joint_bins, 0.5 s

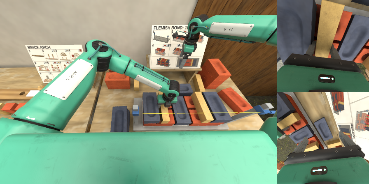R joints 112 44 -118 90 -74 78 -34, 646 -301 340, -1 0 -100, 96 -28 -1, 110. L joints 89 -11 -114 92 88 -66 -76, 402 -180 146, 0 0 -100, 0 -100 0, 49. Torso joints 660. Base. Head -1 56. Camera 127 -4 739, 56 -1 -83, -1 -100 0

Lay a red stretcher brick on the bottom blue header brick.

127 126 129 128 128 128 129 255 140 135 140 138 138 119 130 114 128 128 128 128 128 128
